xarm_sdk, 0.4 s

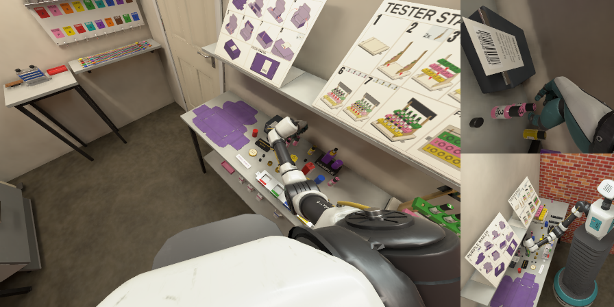R 514 -517 73, -19 -48 -85, 80 -58 15, 18, tips 15 24 124, 15 70 125, 7 43 74, -10 40 66, -21 39 60. Base. Head -14 55. Camera 62 -22 711, 55 -14 -82, -24 -97 0
arm.set_servo_cartesian([513.6, -517.0, 72.8, 170.1, 29.9, 48.8])
arm.set_gripper_position(158)
arm.move_thumb(15.3, 23.8, 124.2)
arm.move_index(15.4, 69.9, 125.4)
arm.move_middle(6.5, 43.3, 73.6)
arm.move_ring(-9.7, 40.3, 66.1)
arm.move_little(-21.1, 39.5, 59.5)
base.move(0.0, 0.0, 0.0)
head.move(-14.0, 55.1)

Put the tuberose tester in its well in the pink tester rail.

arm.set_servo_cartesian([513.5, -518.1, 60.5, 170.1, 29.9, 48.8])
arm.set_gripper_position(161)
arm.move_thumb(15.4, 23.0, 124.2)
arm.move_index(15.4, 70.0, 125.4)
arm.move_middle(6.5, 43.4, 73.6)
arm.move_ring(-9.8, 40.4, 65.4)
arm.move_little(-20.8, 39.5, 59.5)
base.move(-0.1, 0.1, 0.0)
